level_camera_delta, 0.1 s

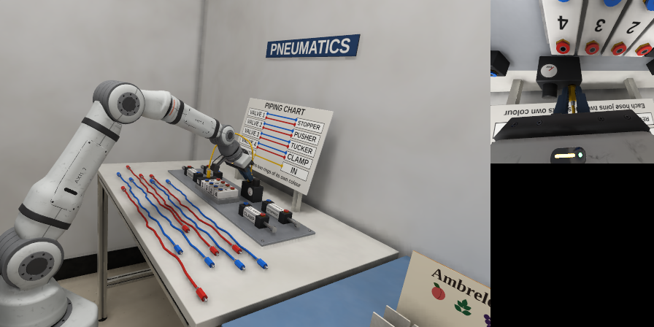R 49 331 1151, 49 74 46, -68 -1 73, 13. Base. Camera 1240, 3 24 97, 99 -11 0

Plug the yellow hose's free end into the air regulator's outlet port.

R500499499500500500515 B500500500
